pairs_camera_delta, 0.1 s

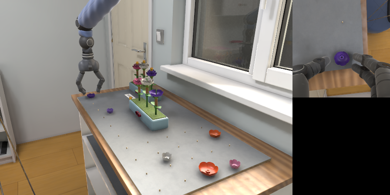R -312 -45 1298, 0 94 35, -96 9 -25, 56, tips 0 -40 177, 15 38 178, -15 38 178. Base. Camera 469, 0 -94 -35

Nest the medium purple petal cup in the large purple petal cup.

position x=+0 y=+20 z=+9 rotation rx=+0.2 ry=+0.0 rz=+0.0 grip=+1 thumb thumb_x=+0 thumb_y=+0 thumb_z=+0 index index_x=+0 index_y=+0 index_z=+0 middle middle_x=+0 middle_y=+0 middle_z=+0 | base forward=+0 left=+0 turn_left=+0.0
